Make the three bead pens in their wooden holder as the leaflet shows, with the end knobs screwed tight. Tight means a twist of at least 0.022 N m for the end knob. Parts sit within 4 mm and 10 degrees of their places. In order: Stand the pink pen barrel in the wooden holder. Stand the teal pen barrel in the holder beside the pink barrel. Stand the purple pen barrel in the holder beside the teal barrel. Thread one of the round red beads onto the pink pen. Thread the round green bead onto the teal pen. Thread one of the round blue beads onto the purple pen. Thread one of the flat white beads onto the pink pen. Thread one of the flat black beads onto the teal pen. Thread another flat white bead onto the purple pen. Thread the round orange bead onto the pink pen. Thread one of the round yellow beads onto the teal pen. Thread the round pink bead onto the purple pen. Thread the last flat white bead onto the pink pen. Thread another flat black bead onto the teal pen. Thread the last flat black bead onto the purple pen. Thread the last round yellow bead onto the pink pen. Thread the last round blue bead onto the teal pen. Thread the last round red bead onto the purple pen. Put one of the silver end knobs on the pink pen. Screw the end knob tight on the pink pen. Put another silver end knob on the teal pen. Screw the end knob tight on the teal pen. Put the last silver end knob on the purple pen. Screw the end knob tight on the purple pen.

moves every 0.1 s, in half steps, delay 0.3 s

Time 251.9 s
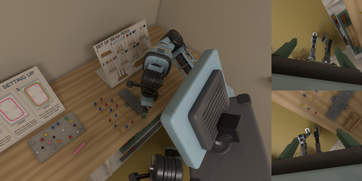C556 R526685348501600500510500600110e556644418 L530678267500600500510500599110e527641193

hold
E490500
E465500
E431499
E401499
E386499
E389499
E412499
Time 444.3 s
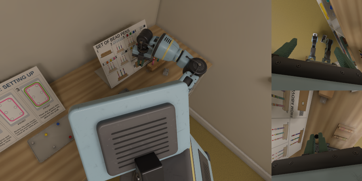C556 R526706435500600500596500472011e589664392 L468678233500600500505500600110e468641159

R577486577e489500509
R577486577
R576486574
R574486574
R569488570
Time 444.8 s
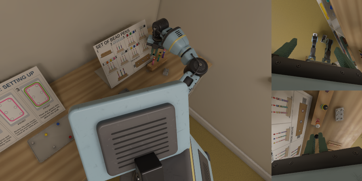C556 R548702456500600500596500472011e590663392 L468678233500600500505500600110e468641159

R561494563
R543506546
R526518530
R511516517
R503508505500500500500
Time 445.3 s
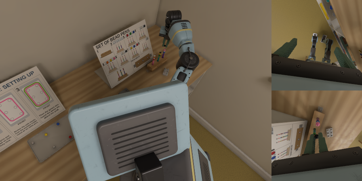C556 R567700474500600499596500472011e579660398 L468678234500600500505500600110e468641159

hold
hold
R496500499
R495500496
R497502497
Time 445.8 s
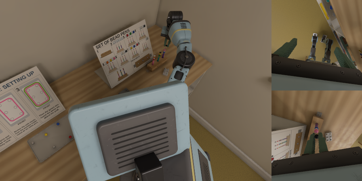C556 R569702477500600500596500472011e575661401 L468678233500600500505500600110e468641159

R499504497
R500506500
R500508500
R500508500
R500506500
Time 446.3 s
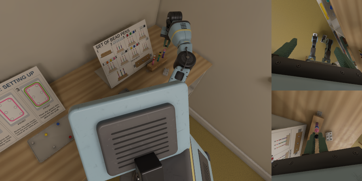C556 R568703476500600500596500472011e576661400 L468678233500600500505500600110e468641159

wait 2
R500500500
hold
R500502500
R502512501
R501522503
R501526503
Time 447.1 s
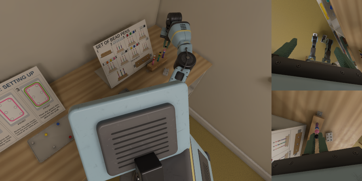C556 R568705476500600500596500472011e577662400 L468678233500600500505500600110e468641159

R501522503500500500510
R502512501
hold
hold
hold
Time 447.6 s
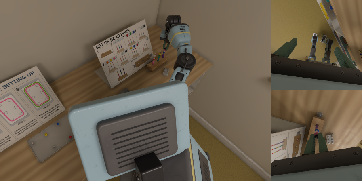C556 R569710477500600500596500472016e577664400 L468678234500600500505500600110e468641159

hold
R500478500
R497456497e496486499
R477450480e514486490
R454458461
R436472447e539482471
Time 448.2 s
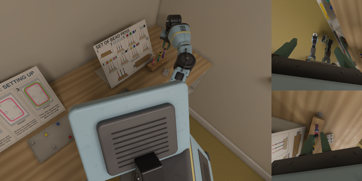C556 R569707476500600500596500472021e577663400 L468678234500600500505500600110e468641159

R424490436e541480467
R420500431
R419502428
R418500430
R418500430
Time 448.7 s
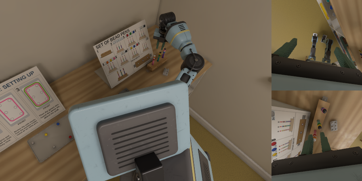C556 R554699463500600500596500472021e585659395 L468678233500600500505500600110e468641159

R418502430
R418506430e494504506
R418510430e488506511
R418512430e480504514
R418512430e475500517
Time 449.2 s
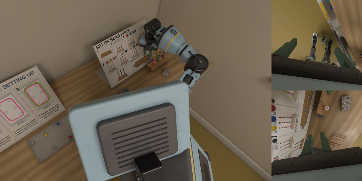C556 R530700442500600500596500472021e588657392 L468678233500600500505500600110e468641159

R418516432e469506523
R419518433
R419518433
R421518433
R422518431
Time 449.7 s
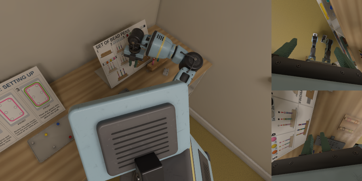C556 R510703425500600500596500472021e583658396 L468678233500600500505500600110e468641159

R420520431
R419520433e423528533
R421518433
R421518433
R421518433
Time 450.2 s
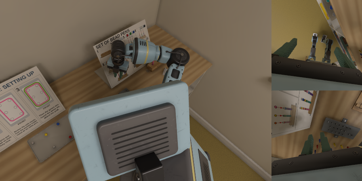C556 R488708406500600500596500472021e568660404 L468678233500600500505500600110e468641159

R420518431
R420520431
R421520433
R421518433
R420518431e389546477
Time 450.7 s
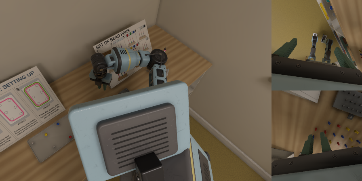C556 R464714385500600500596500472021e536673411 L468678234500600500505500600110e468641159

R420518431e396536471
R421518433
R421520433e408518460
R422520431e412506455
R422518431e414500450
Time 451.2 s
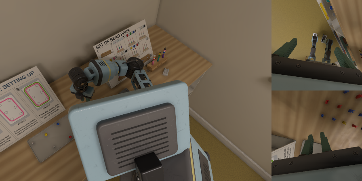C556 R445719368500600499596500472021e513684406 L468679234500600500505500600110e468641159

R421518433500500500503e421496448
R421518433
R421518433
R422520431
R421520433
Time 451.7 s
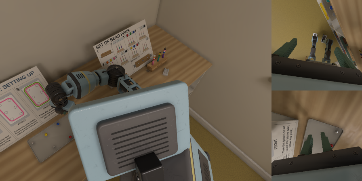C556 R423724349501600500596499472024e488686393 L468678233500600500505500600110e468641159

R426518437
R436520445
R454524461
R472524478
R486516491
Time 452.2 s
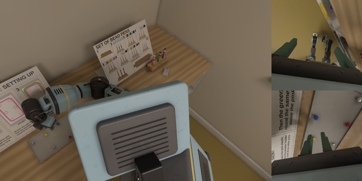C556 R403729331501600500596499472024e469687373 L468678233500600500505500600110e468641159

hold
hold
hold
hold
R499518502
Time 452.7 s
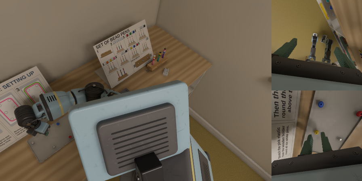C556 R397733326500600500596500472024e464688364 L468678234500600500505500600110e468641159

R499536502
R501538503
R500528500
R500514500
hold
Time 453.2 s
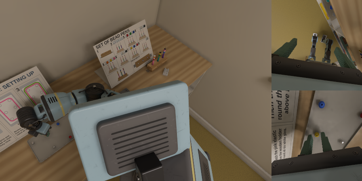C556 R397738327500600500596500472024e465689364 L468678233500600500505500600110e468641159

hold
R500500500500500500476
hold
hold
hold
hold
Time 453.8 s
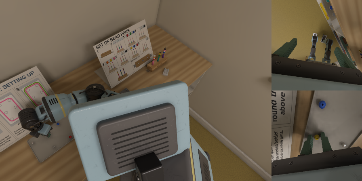C556 R397740327500600500596500472018e465691364 L468678233500600500505500600110e468641159

hold
R501478503
R508454507
R531444525
R556450546
R572464562
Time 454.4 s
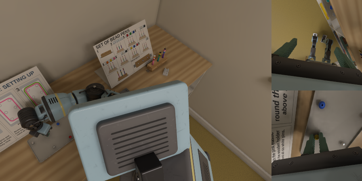C556 R398737327500600500596500472014e465690365 L468678233500600500505500600110e468641159

R580476569
R584482571
R584482571501500498500
R584484571
R584484571
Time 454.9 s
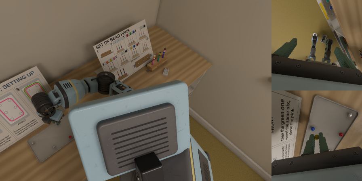C556 R414727342499600500596501472014e476687382 L468678234500600500505500600110e468641159

R584484571
R584484571
R584482571
R584482571
R584484571
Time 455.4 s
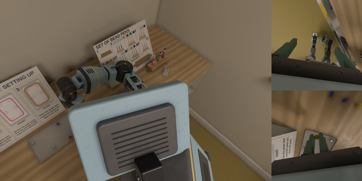C556 R437722361499600500596501472014e498685400 L468678234500600500505500600110e468641159

R582482570
R582482570
R582482570
R584482571
R584482571e605468489
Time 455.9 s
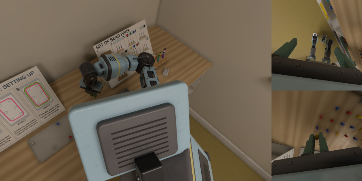C556 R459717380500600500596500472014e527677410 L468678234500600500505500600110e468641159

R582482570
R580482569
R582484568
R582484570500500500500
R582482570e572490468
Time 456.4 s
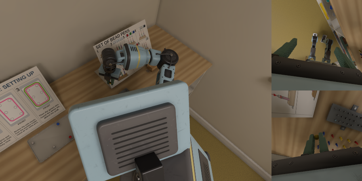C556 R482712400500600500596500472014e556667408 L468678234500600500505500600110e468641159

R582482570e563498469
R582482570e555496470
R582482570e546492471
R582482568e538496475
R582482568e533498477
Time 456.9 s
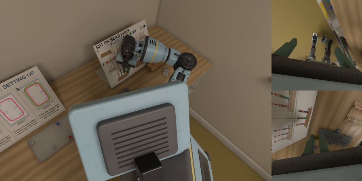C556 R507706421499600500596501472014e580663398 L468678234500600500505500600110e468641159

R582484570e525496481
R582484570e518492485
R582482570e511474485
R581482567e506470487
R576484564e499484497
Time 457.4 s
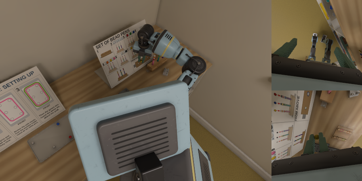C556 R527702439499600500596500472014e588662393 L468678234500600500505500600110e468641159

R567492559
R547508541
R526520524
R509514510
R501504503
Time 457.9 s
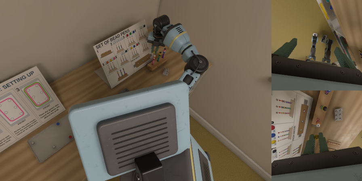C556 R548699456500600499596500472014e588658392 L468678234500600500505500600110e468641159

hold
hold
R499504502
R499508504
R499510502
R500508500
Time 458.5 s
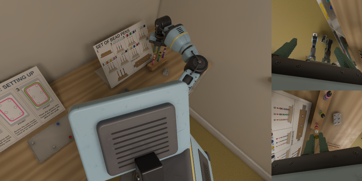C556 R549701458500600500596500472014e588659392 L468678233500600500505500600110e468641159

R500508500
R500508500
R500508500
R500506500
hold
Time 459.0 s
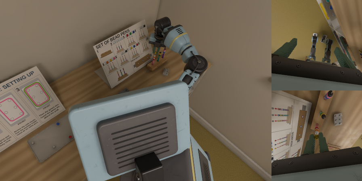C556 R549704458500600500596500472014e588659392 L468678233500600500505500600110e468641159

hold
hold
hold
R500510500
R500518500
R500518500
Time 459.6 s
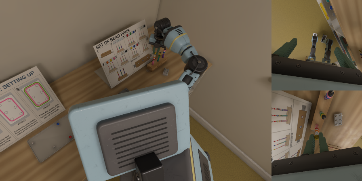C556 R549704458500600500596500472014e589660392 L468678234500600500505500600110e468641159

R500514500
R500508500
hold
hold
R500500500500500500511
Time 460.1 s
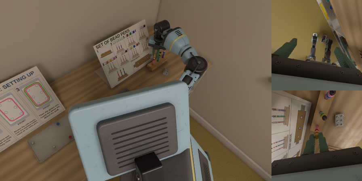C556 R549708458500600500596500472014e589661392 L468678233500600500505500600110e468641159

hold
hold
hold
hold
hold
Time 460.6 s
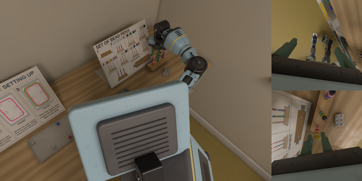C556 R549708458500600500596500472025e589661392 L468678233500600500505500600110e468641159

R500478500
R495458496e496490501
R472464476500494500500e497494501
R443482455500488500500
R429498442500488500500
R423512436500488500500
R419516434500486500500
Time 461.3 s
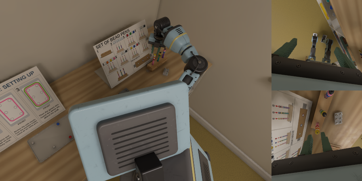C556 R547702456500600500597500474025e589659392 L468678233500600500505500600110e468641159

R419518434500484500500e487510513
R419518434497486501500e482512517
R421518435497486501500e476510519
R421516435500486500500
R419516434500486500500
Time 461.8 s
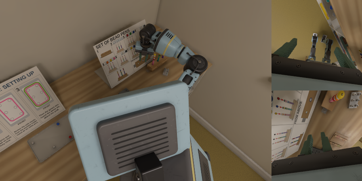C556 R523705437500600501599500488025e586660394 L468678233500600500505500600110e468641159

R419518434499486502500
R419518434499486502500
R421516435500486500500e440516533
R421516435500486500500e430520533
R419518434498486499500e426522532
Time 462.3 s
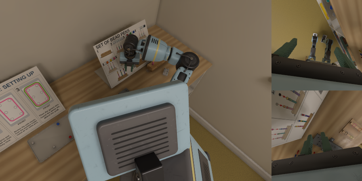C556 R502710419500600500600500501025e575661401 L468678233500600500505500600110e468641159

R419518434500484500500e416524529
R419516434499484502500e416528524
R421518435499486502500
R420516437500486500500
R421518435500486500500
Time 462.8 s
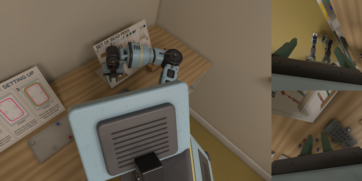C556 R482714402500600500599500514025e559666408 L468678234500600500505500600110e468641159

R419518434500486500500
R419518434500486500500
R419516434499486502500
R421516435499486502500
R421518435500486500500e405526470
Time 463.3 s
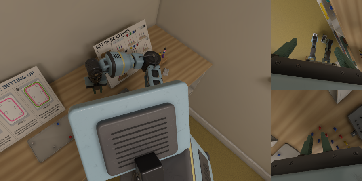C556 R460719384500600500596500527025e532676411 L468678234500600500505500600110e468641159

R419518433500486500500
R419516433500486500500
R421518435500486500500
R421518435501486503500
R423518436501486503500
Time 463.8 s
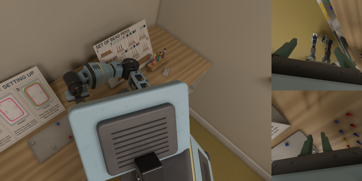C556 R436724364501600500591500541025e499686400 L468678234500600500505500600110e468641159

R428518440499486502500
R435518448499488502500
R453522463499492502500
R472524478500494500500
R488516492
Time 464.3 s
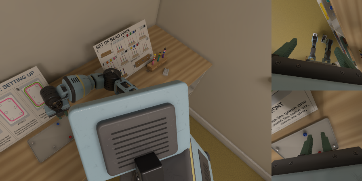C556 R417729348500600500586500552025e482689387 L468678233500600500505500600110e468641159

R496506499
hold
hold
R500518500
R498534499
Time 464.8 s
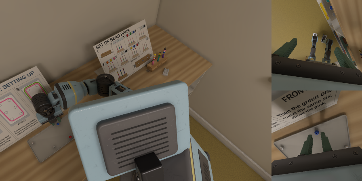C556 R410733342500600500583500556025e476690381 L468678234500600500505500600110e468641159

R500536500
R500526500
R500514500
hold
hold
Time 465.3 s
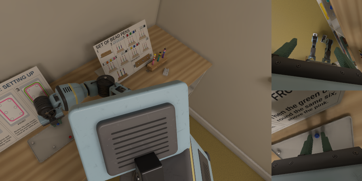C556 R409740342500600500583500556025e476693381 L468678234500600500505500600110e468641159

R500500500499500502475
hold
hold
hold
hold
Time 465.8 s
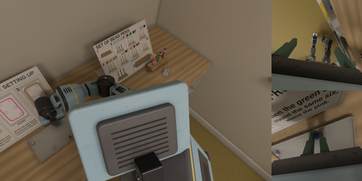C556 R409740342500600500583501556014e476693381 L468678233500600500505500600110e468641159

hold
R503480503
R512460508500502500500
R535454529500508500500
R561464550501512498500
R576474562501512498500
R579480565500512500500
